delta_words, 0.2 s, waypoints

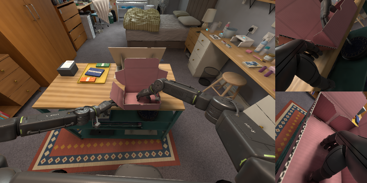R 46 585 418, 4 100 0, -97 3 24, 73, tips 13 -4 104, 18 82 106, 3 81 105, -10 82 102, -23 82 89. L -164 575 338, 23 93 27, -60 36 -72, 65, tips 12 0 104, 18 -77 105, 3 -78 105, -11 -78 102, -24 -80 90. Base. Camera 1402, 0 76 66, 100 0 0

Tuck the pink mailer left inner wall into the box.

R right 1 down 11 near 1 tipnear 1 ccw 1 tipright 1 open 5t500501500i500500500m499509501r500500500l500500500 L right 4 up 4 away 1 tipaway 0 open 1t500500500i500499501m500500501r500499500l500498500 B500500500
